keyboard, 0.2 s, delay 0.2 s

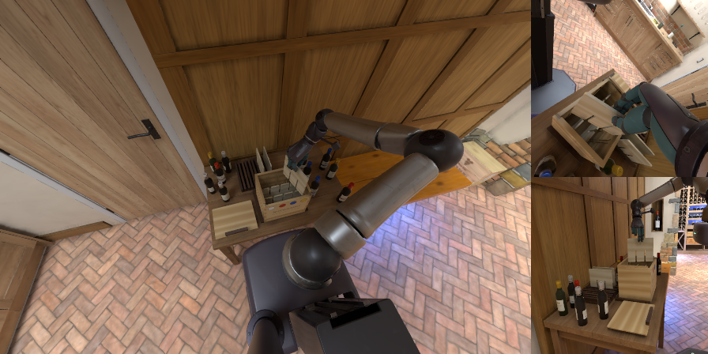R 137 659 483, 0 100 1, -84 0 -54, 2, tips 15 37 124, 24 54 125, 6 54 125, -10 42 56, -22 42 51. Base. Camera 991, 0 84 55, 100 0 0

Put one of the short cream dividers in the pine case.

> r1 e7 x1
